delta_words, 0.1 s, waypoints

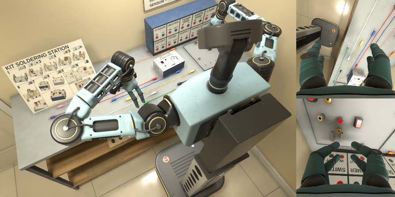R 378 861 1071, -13 97 18, -82 0 -57, 26, tips 19 -21 131, 19 21 131, -19 21 131, -19 -21 131. L -123 747 506, -1 100 0, -72 -1 69, 112, tips 19 66 131, 19 -66 131, -19 -66 131, -19 66 131. Base. Camera 963, -4 84 54, 100 5 0

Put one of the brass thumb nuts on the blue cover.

R right 26 down 50 away 13 tipaway 1 cw 6 open 1i500501500m500500500r500500500 L right 0 B500500500
